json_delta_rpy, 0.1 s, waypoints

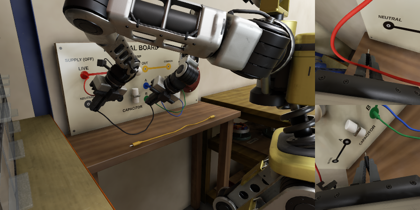R 446 19 122, 82 -6 -57, -47 -65 -60, 10. L 552 207 135, 65 20 -74, -11 -93 -35, 10. Base. Camera -12 644 329, 54 -80 -28, -83 -55 -3

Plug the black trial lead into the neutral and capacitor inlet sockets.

{"right": {"position": {"x": 73.0, "y": 3.7, "z": -15.9}, "rotation": {"roll": 5.7, "pitch": -4.2, "yaw": 14.0}, "grip": 0.00}, "left": {"position": {"x": 42.1, "y": -5.5, "z": 6.3}, "rotation": {"roll": 4.2, "pitch": -0.9, "yaw": -12.3}, "grip": 0.00}, "base": {"forward": 0.9, "left": -0.3, "turn_left": 0.0}}
